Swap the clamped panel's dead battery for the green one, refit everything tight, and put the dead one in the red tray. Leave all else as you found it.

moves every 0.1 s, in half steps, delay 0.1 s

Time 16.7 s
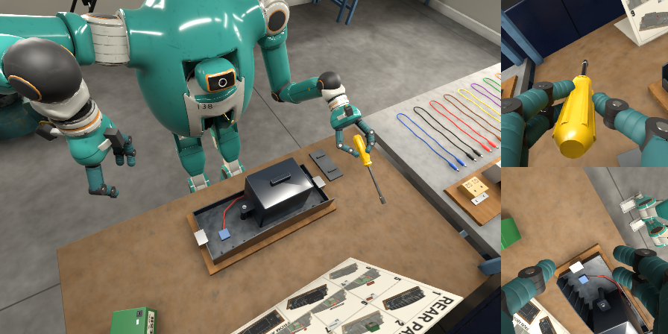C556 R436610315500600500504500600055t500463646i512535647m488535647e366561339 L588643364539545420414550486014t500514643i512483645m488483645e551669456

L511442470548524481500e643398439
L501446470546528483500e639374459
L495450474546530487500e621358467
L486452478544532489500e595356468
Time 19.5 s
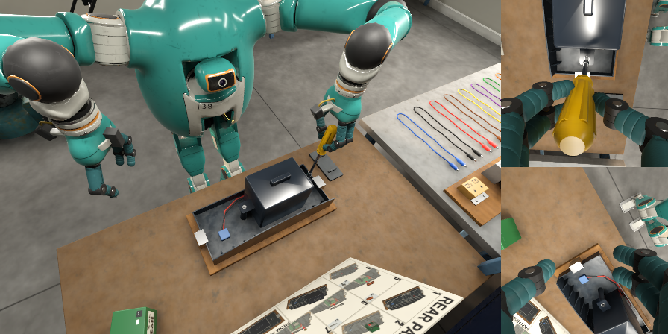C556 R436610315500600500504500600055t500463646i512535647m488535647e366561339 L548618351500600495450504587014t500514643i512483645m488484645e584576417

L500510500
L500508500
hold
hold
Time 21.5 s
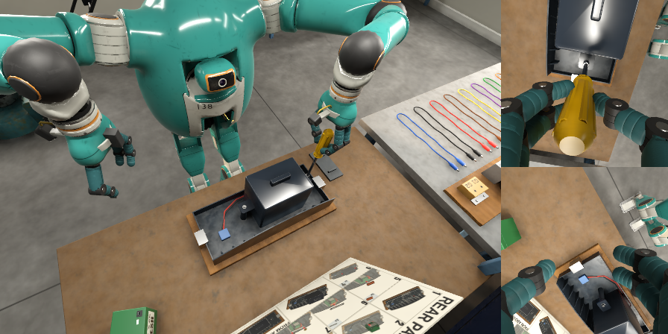C556 R436610315500600500504500600055t500463646i512535647m488535647e366561339 L547621351501600495441504581014t500514643i512483645m488484645e584578416

L496502498502402498500
L496502498500384498500e492482492
L498502498500382498500
L500502496500382498500
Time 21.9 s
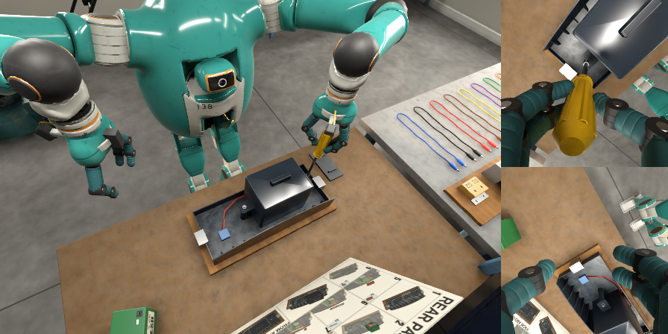C556 R436610315500600500504500600055t500463646i512535647m488535647e366561339 L546621350505600498401505515014t500514643i512483645m488484645e582575414

L500502496500382500500i500531483
L500502496500382500500
L500502496500382498500
L502502496502384498500e490484492
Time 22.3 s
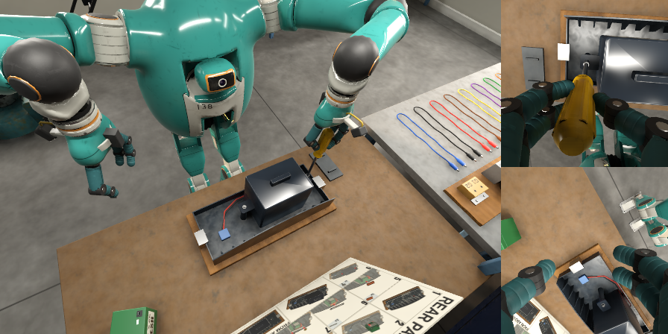C556 R436610315500600500504500600055t500463646i512535647m488535647e366561339 L546621349505600502426505433014t500514643i512483645m488484645e580573412

L504502496502382498500
L506502496500382498500
L506502498500384500500
L506502500500382500500
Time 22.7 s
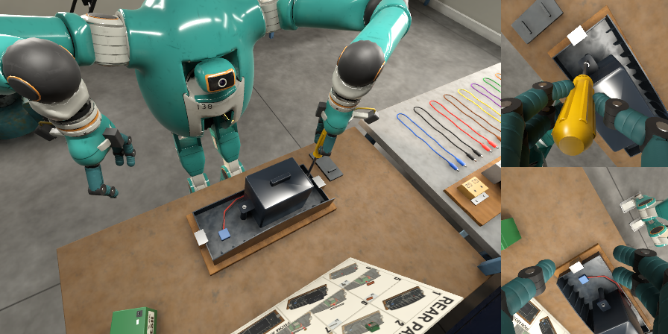C556 R436610315500600500504500600055t500463646i512535647m488535647e366561339 L547620349502600506505506400014t500514643i512483645m488484645e579570411

L506502500500384500500
L506502502500384498500e502484510
L504502502502382500500
L504502504502384500500
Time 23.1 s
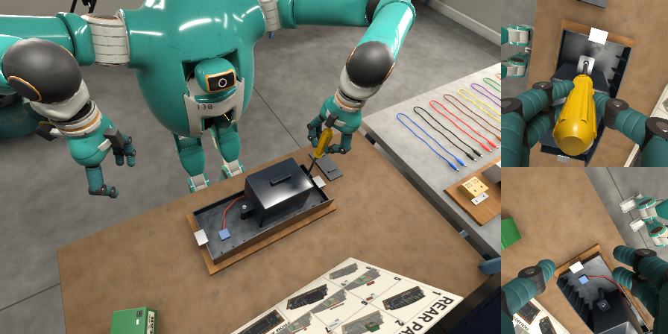C556 R436610315500600500504500600055t500463646i512535647m488535647e366562338 L547620349497600506580505440014t500514643i512483645m488484645e580567413

L506502504500384500500
L504500504500382500500
L502500506500382500500
L502502504500384500500e502480520
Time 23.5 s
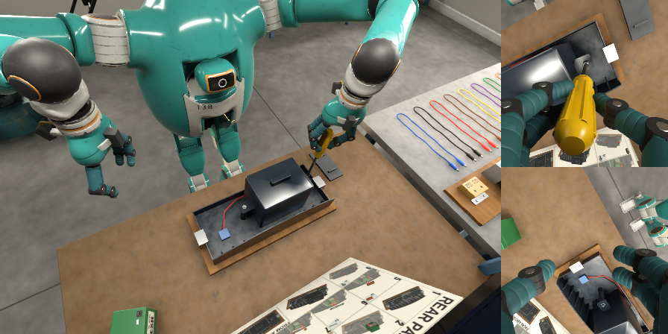C556 R436610315500600500504500600055t500463646i512535647m488535647e366562339 L548620350494600501597505524014t500514643i512483645m488484645e581565417

L500500504500392500500
L500500504500432500500
L500502502500476500500
Lt500470483
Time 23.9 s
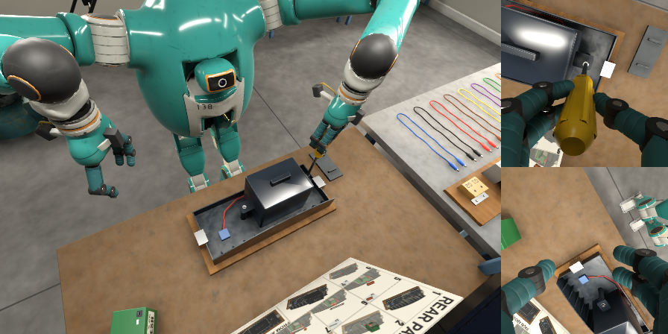C556 R436610315500600500504500600055t500463646i512535647m488535647e366562339 L548620350495600498572505569014t500514643i512483645m488484645e581562419

hold
Lt500476488i500525488m500520491
Lt500492497i500509497m500507498
Lt500501500i500499500m500499500
Lt500502500i500498500m500498500
Lt500502500i500497500m500497500
Lt500503500i500496500m500496500
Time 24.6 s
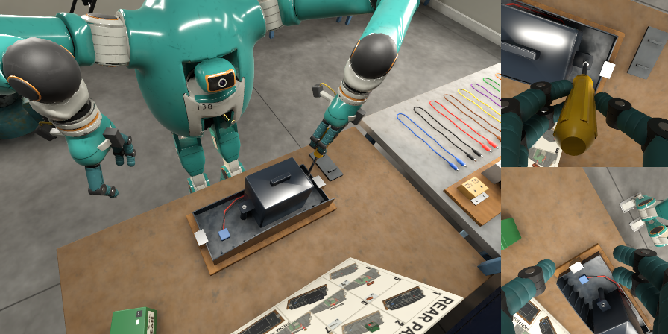C556 R436610315500600500504500600055t500463646i512535647m488535647e366562339 L548620350495600498572505569019t500517643i512480646m488482645e581562419

Lt500509501i500492501m500491501
Lt500510502
Li500495501
hold
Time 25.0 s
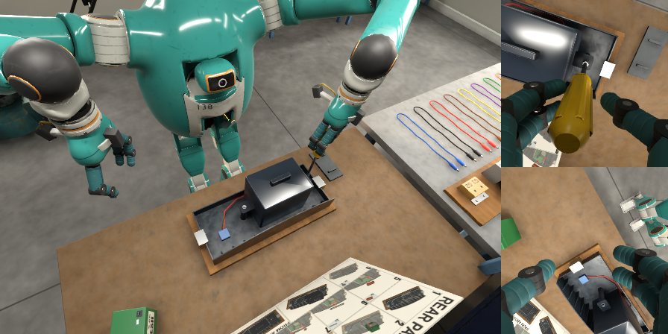C556 R436610315500600500504500600055t500463646i512535647m488535647e366562339 L548621350495600498572505569036t500527645i512473646m488474646e581562419

L500500498500506500500
L498500496500546498500t500501500
L496500496500588498500
L496500496500606498500
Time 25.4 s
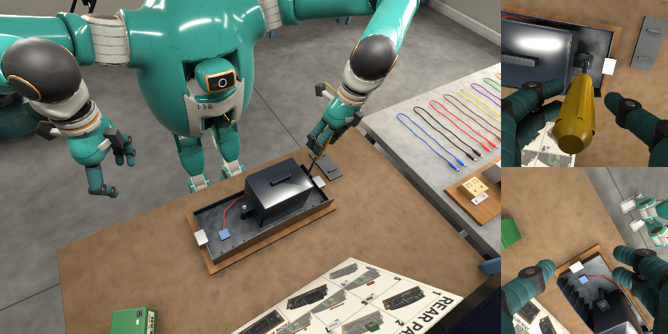C556 R436610315500600500504500600055t500463646i512535647m488535647e366562339 L548621350495600500591504541038t500528645i512473647m488473646e581564418

L498500496500610498500
L498500496500612500500
L498500498500612500500e496508488
L498500498498610500500
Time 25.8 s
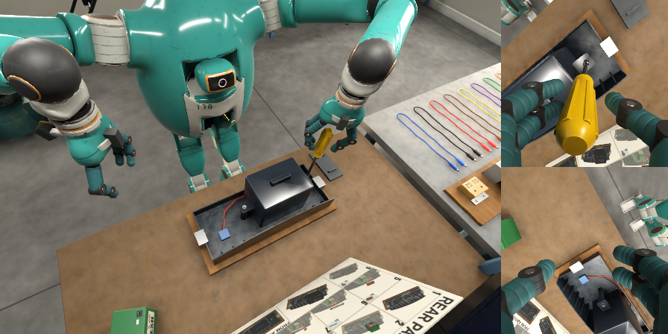C556 R436610315500600500504500600055t500463646i512535647m488535647e366561339 L547621349497600504591504460038t500528645i512473647m488473646e580567415

L496500498498612500500
L496502500498612500500
L498500500498610500500
L498500502498610500500
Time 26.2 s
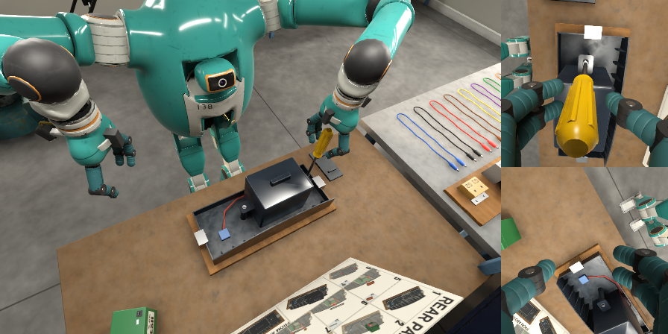C556 R436610315500600500504500600055t500463646i512535647m488535647e366561339 L547620349500600503531503405038t500528645i512473647m488473646e580569413

L498502502498612500500
L498500502498612500500e502506500
L498500502500610500500
L498500500500610502500
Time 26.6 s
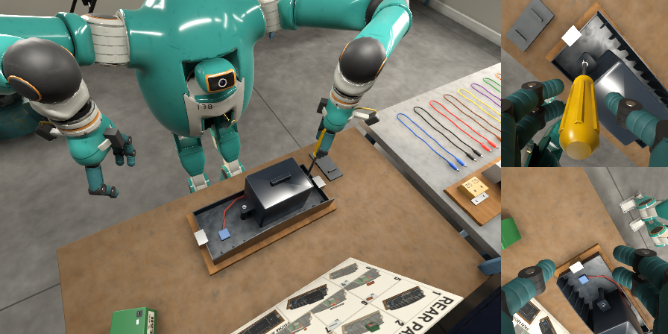C556 R436610315500600500504500600055t500463646i512535647m488535647e366561339 L547620349502600502459502409038t500528645i512473647m488473646e581571413

L498500502500612502500
L500500502498612502500
L502500502498610502500
L502500502500610502500
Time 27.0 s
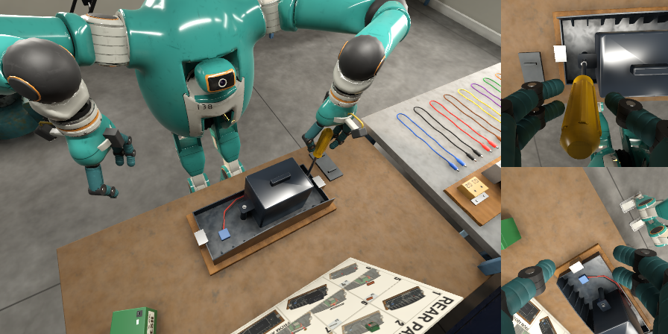C556 R436610315500600500504500600055t500463646i512535647m488535647e366561339 L546620350501600500402501480038t500528645i512473647m488473646e582575413

L500500502500612500500e502506500
L500500500500612500500
L500500500500612502500
L502500502502612502500
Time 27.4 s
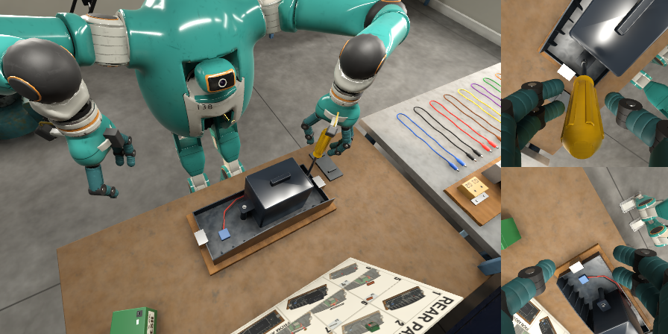C556 R436610315500600500504500600055t500463646i512535647m488535647e366562339 L546620350500600500420500560038t500528645i512473647m488473646e583577413

L502502502502602500500
L500500500500564500500
L500500500500522500500
L500500500500504500500
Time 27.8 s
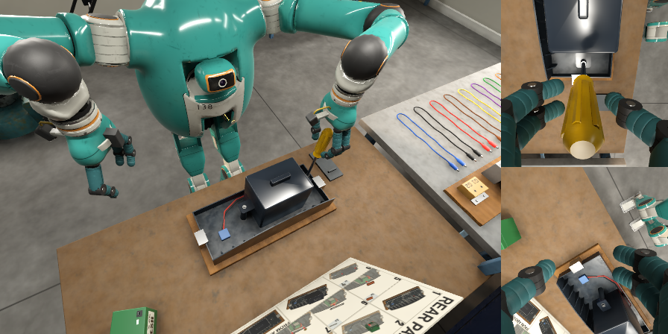C556 R436610315500600500504500600055t500463646i512535647m488535647e366562339 L547620350500600500458500591038t500528645i512473647m488473646e583579413

hold
Lt500496500i500504500m500503501
L496500500500498498500t500491498i500508498m500506499
L494500500500496498500t500497500i500503500m500502500
Lt500492500i500509500m500509500
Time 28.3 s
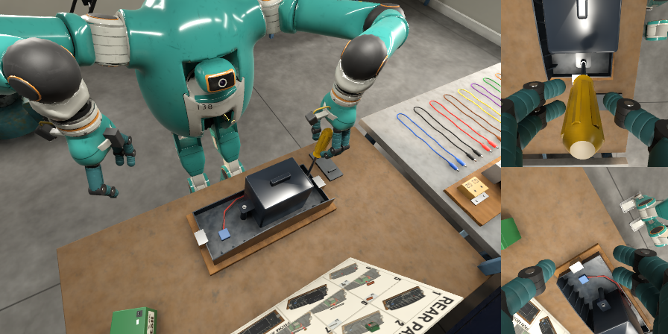C556 R436610315500600500504500600055t500463646i512535647m488535647e366561339 L546620350501600500458500591029t500523645i512477646m488477646e582579412

Lt500495499i500504499m500505499
Lt500480492i500516495m500516495
Lt500496500i500504500m500504500
Lt500504502m500498501
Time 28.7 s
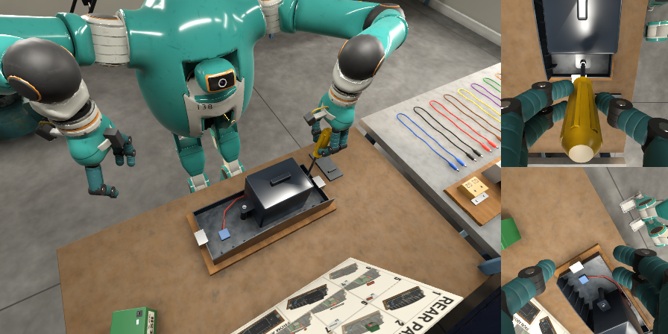C556 R436610315500600500504500600055t500463646i512535647m488535647e366562339 L546620350501600500457500590015t500516643i512485644m488482645e582579412

Lt500491497i500505499m500509498
Lt500475487i500517492m500521491
L500502500500492500500t500464477i500525486m500529485
L500500500500452500500t500468480i500523488m500528486
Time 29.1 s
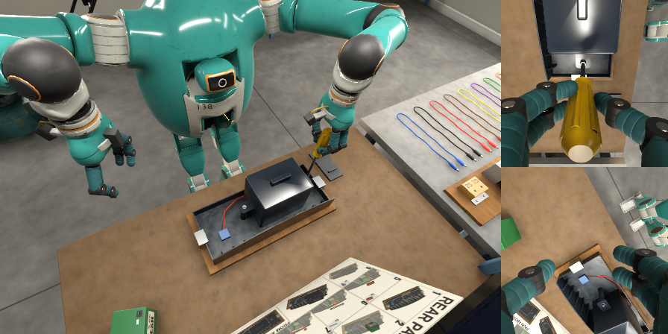C556 R436610315500600500504500600055t500463646i512535647m488535647e366562339 L546620350501600500456500590013t500515644i512487645m488482646e582579412

L498498498500412498500i500523489m500529486e498484502
L498498498498394498500t500469481
L500498498498390500500
L500498498498388502500
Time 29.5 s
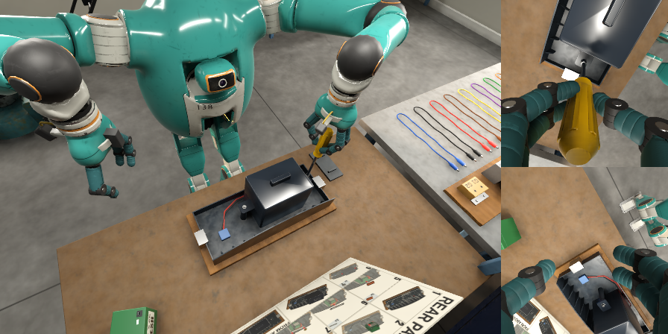C556 R436610315500600500504500600055t500463646i512535647m488535647e366562339 L546621350502600500411502545012t500514643i512488644m488483646e582576413

L500498498500388500500
L500498498500388500500
L500498498498390500500
L502498500498388500500e498482506
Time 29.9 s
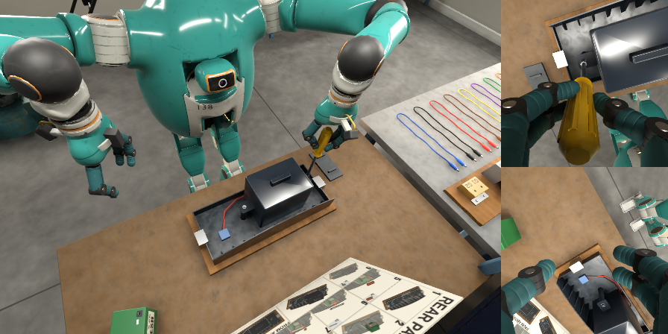C556 R436610315500600500504500600055t500463646i512535647m488535647e366562339 L546620349501600501404502473012t500514643i512488644m488483646e582575413

L502498500498388500500t500470482i500522490
L502498500498390500500
L502500500498390500500
L502500500500388500500
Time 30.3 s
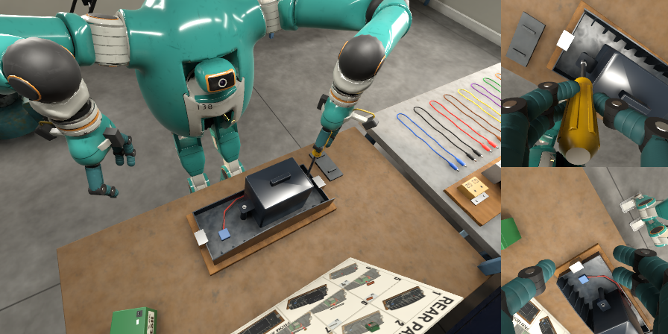C556 R436610315500600500504500600055t500463646i512535647m488535647e366562339 L546620349502600500465501406012t500514643i512488645m488483646e581571414

L502498500500388500500t500471483i500521490m500528487
L502500500498388500500e498482506
L502500502498390500500
L502498502498390500500
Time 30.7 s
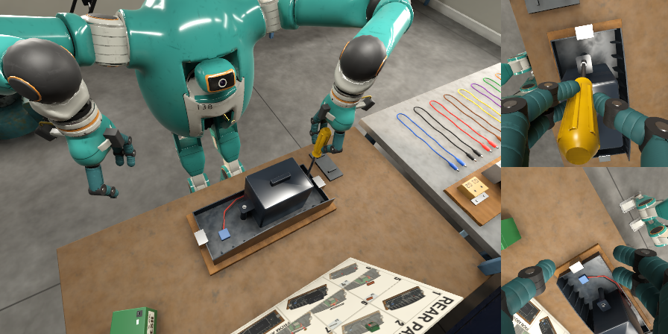C556 R436610315500600500504500600055t500463646i512535647m488535647e366562339 L547620350501600500547500412012t500514643i512488645m488483646e581568415

L502498500498388500500
L500500502498388500500
L500498502500388498500
L500498502500390498500e494480504
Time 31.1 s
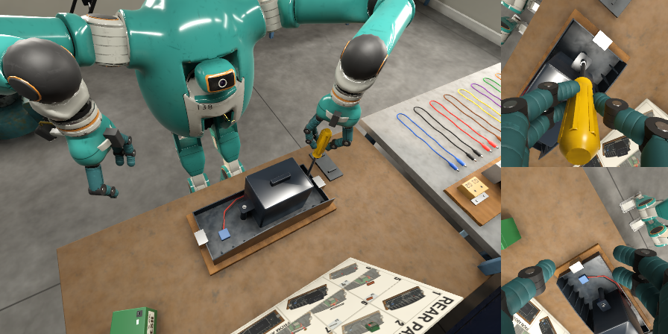C556 R436610315500600500504500600055t500463646i512535647m488535647e366562339 L547620350501600500597499476012t500514643i512488645m488483646e580565416

L500500502498390500500
L500498502498388500500
L498498502498396500500
L498500500500436500500
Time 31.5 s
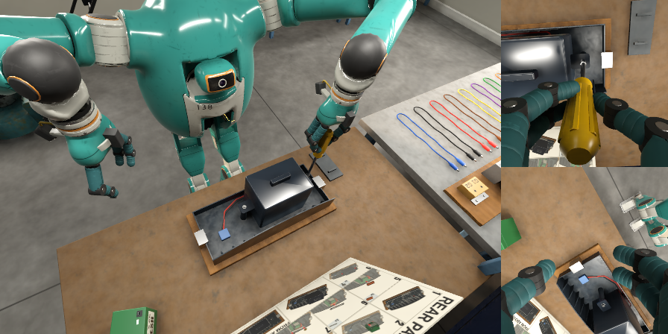C556 R436610315500600500504500600055t500463646i512535647m488535647e366562339 L547620350501600500583499556012t500514643i512488645m488483646e579562417

L500500500500478500500
hold
hold
L500500504500500498500t500476488i500516493m500523490
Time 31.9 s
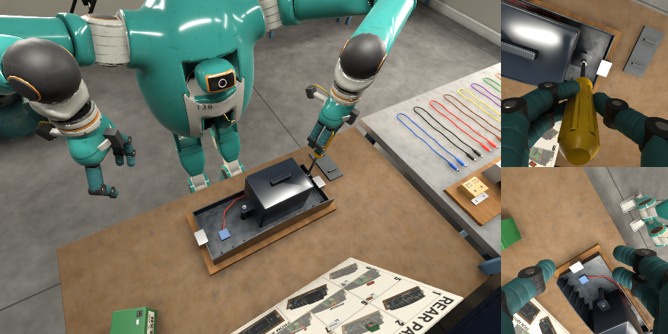C556 R436610315500600500504500600055t500463646i512535647m488535647e366562339 L547620350501600500571499570012t500514643i512488645m488483646e579562417

L498500506498500498500t500484493i500511496m500516494
Lt500494498i500504499m500506499
Lt500500499i500499500m500499500
Lt500501500i500498500m500498500
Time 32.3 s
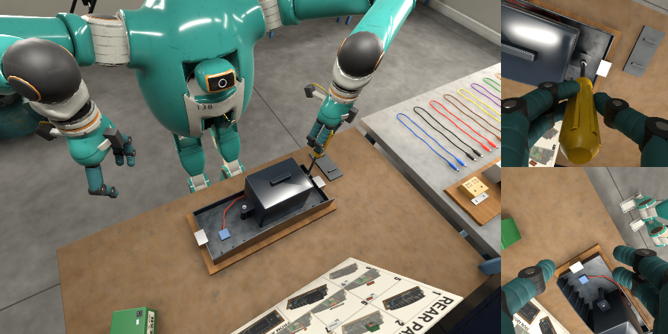C556 R436610315500600500504500600055t500463646i512535647m488535647e366562339 L546620351502600499571500570014t500516644i512487645m488482646e580561418

L500500500t500502500i500497500m500497500
Lt500503500i500496500m500496500
Lt500510501i500488501m500491500
Lt500510501m500493500
